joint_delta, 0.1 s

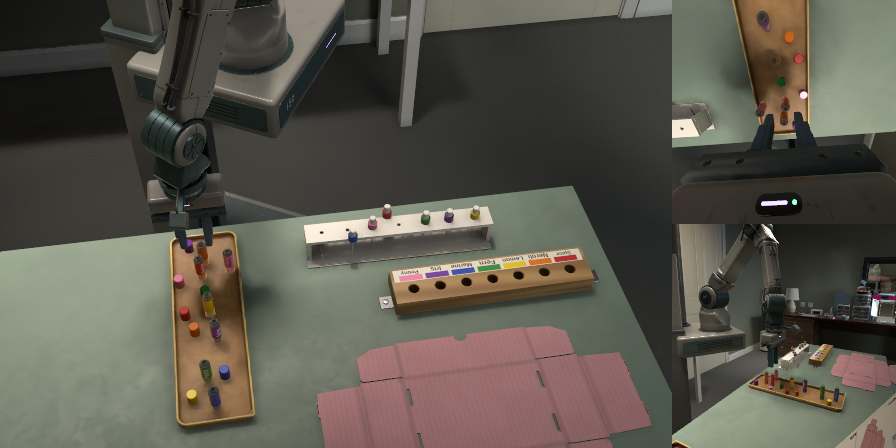R joints 55 35 -26 122 31 29 -45, 156 -406 105, 0 1 -100, -86 -50 -1, 28. Torso joints 556. Base. Camera 659 -1085 1091, -24 61 -76, 93 37 0

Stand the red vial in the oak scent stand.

R503503503500502496497500 B500500500
